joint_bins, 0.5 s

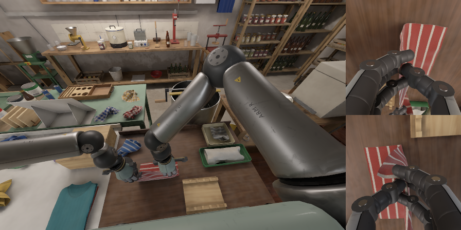R joints 107 -7 -129 116 -53 2 27, 344 -17 144, 0 -14 -99, -100 0 0, 0, tips 0 -6 145, 23 -5 144, 0 10 150, -23 -6 144. L joints 76 55 -102 134 -64 -18 -17, 337 158 146, 0 -24 -97, 100 0 0, 0, tips 0 6 145, 23 5 144, 0 -10 150, -23 3 145. Torso joints 852. Base. Camera 135 -7 779, 68 -8 -73, -11 -99 0

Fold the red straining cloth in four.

95 127 138 133 99 96 141 0 128 128 128 128 128 128 128 128 128 128 128 128 109 133 117 138 145 94 118 0 128 128 128 128 128 128 128 128 128 128 128 128 128 128 128 128
